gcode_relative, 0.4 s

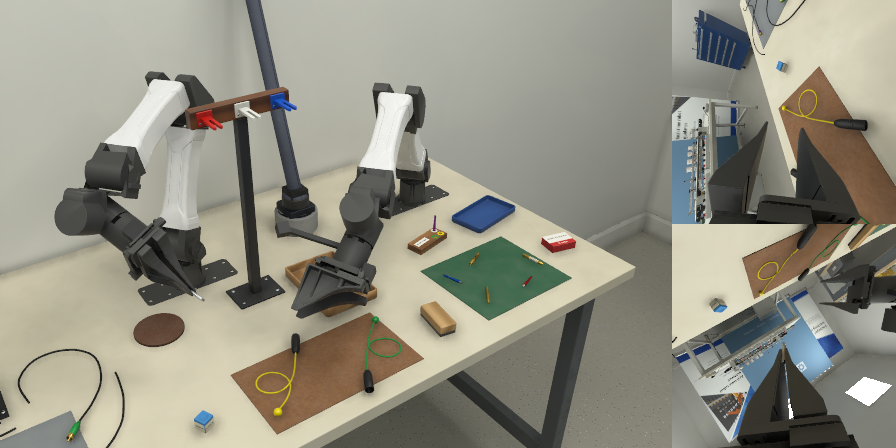R 310 -388 169, 84 38 -38, -24 90 37, 4. L 396 -232 116, 36 -75 -55, -39 41 -82, 41. Camera 1185 -688 824, -71 48 -51, 56 83 -1

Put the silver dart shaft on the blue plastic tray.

T1 G91 G1 X0.0 Y0.0 Z0.0 A0.0 B0.0 C0.0 S0.4
T2 G91 G1 X-1.9 Y-72.9 Z8.8 A-10.8 B4.4 C-2.7 S40.8
